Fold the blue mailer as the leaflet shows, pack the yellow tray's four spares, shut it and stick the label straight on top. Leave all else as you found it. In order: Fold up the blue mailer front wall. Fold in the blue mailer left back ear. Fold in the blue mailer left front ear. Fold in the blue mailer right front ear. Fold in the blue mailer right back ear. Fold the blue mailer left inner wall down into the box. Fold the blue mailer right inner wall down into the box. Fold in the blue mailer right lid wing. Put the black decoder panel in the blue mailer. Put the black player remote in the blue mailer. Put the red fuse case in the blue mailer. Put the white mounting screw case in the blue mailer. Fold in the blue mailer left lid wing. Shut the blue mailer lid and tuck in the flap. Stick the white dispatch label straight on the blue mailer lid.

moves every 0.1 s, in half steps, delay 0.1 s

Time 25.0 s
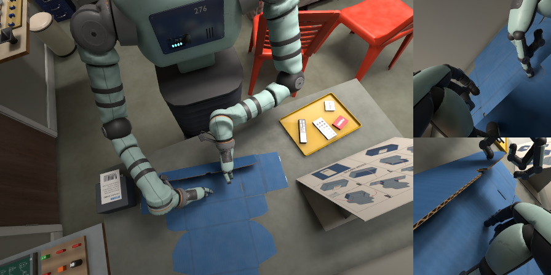C568 R472699270501600499598499518061t514488603i513588604m505537563e408650322 L500688287505596473484527595029t514489590i513432591m505463562e558653360

L503512486
hold
L503508489t500498500
Ri502486503 L501500499499500499500
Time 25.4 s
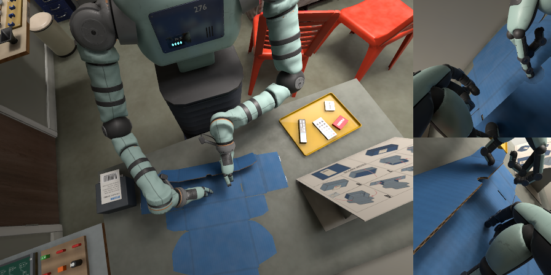C568 R472699271501600499598499518061t512488603i511587604m505537563e408650322 L500689286504596473484527595029t513489590i513432591m505463562e557652359

L500488511
L498482524
L495482535
L494486540e501512524
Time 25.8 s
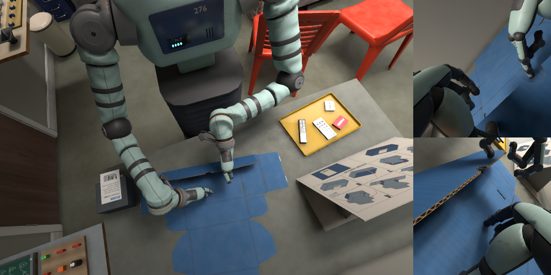C568 R472699270501600499598499517061t514488603i513587604m505537563e408650322 L499687289504596473484528595027t513488590i513432591m505463562e558654361

L493492541e501512524
L493500538e498512527
Rt503511503 L494504534e497510525
L494508531e498510524
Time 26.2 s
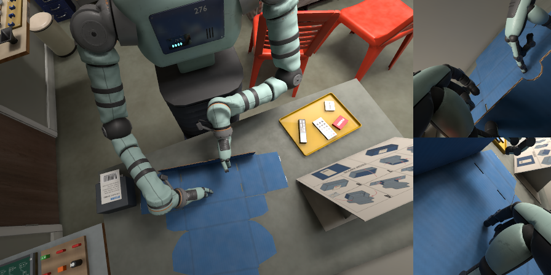C568 R472699270501600499598499517061t514488603i513587604m505537563e408650322 L498685298505596472484528595027t513487590i513432591m505463562e558656367

L495504530503502500500t500501500e501508521
L501480521510508502500e508500511
L511454509518514502500e518492496
Rt502511502 L527446490520522500500
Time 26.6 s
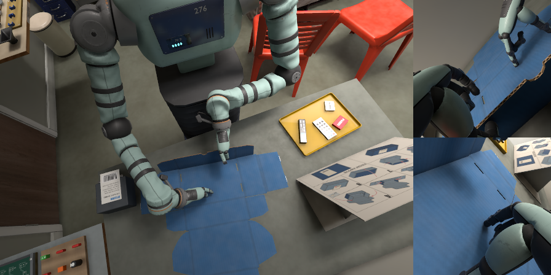C568 R472699270501600499598499517061t513488603i513587604m505537563e408650322 L497683305503597475486525596028t513488590i513432591m505463562e559657371

L541452471517528500500
L554472447511530500500
L564492428506532500500
L569502421503532500500
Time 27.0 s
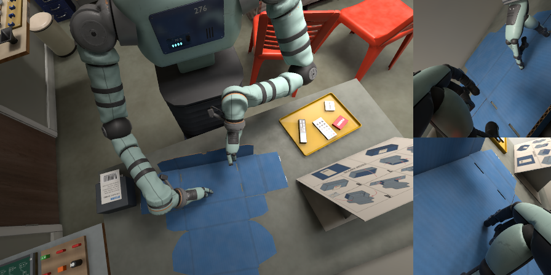C568 R472699270501600499599499517061t513488603i513588604m505537563e408650322 L506674300500599486506514599028t513488590i513432591m505463562e571649365

Rt502510502 L569502421501530501500e570422468
Ri500486503 L561502428501528501500
Rt501510502 L551502438500524500500
L531504458500518500500
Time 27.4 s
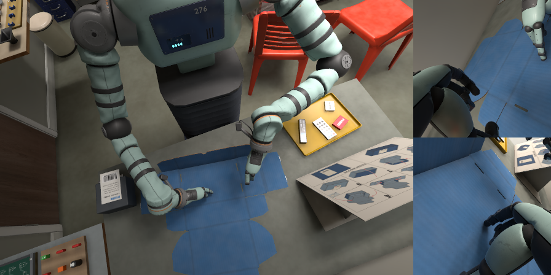C568 R472699270501600499599499517061t514489603i513588604m505537563e407650322 L520675284497599489529512595028t513488590i513432591m505463562e586633358

L514508477500514500500
L509514480500518500500
L507520476500524500500
L509524472501530501500
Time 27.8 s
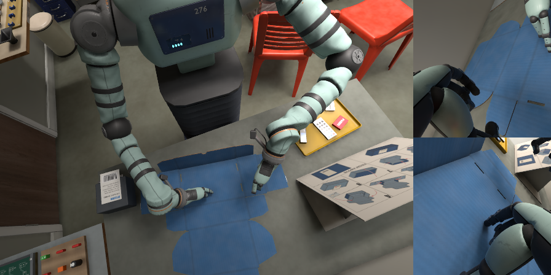C568 R472699270501600499599500517061t513489603i513588604m505537563e407650322 L525676278495599489542512590028t513488590i513432591m505463562e588627355

L512526469501534501500
L513526468500534500500
Rt500509502 L514526466501534499500
L514524466500532497500
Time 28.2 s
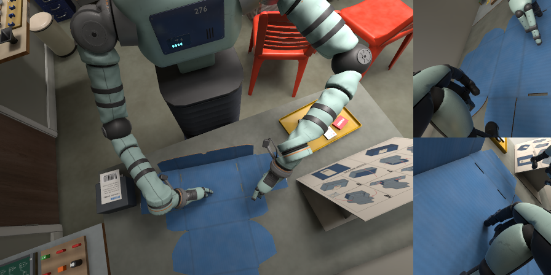C568 R472699270501600499599500517061t513489603i513588604m505537563e407650322 L527682272492599491562512577028t513488590i513432591m505463562e588621348

L512526466499532499500
L509530472500530500500
L506534477500524500500
L503540486500516500500
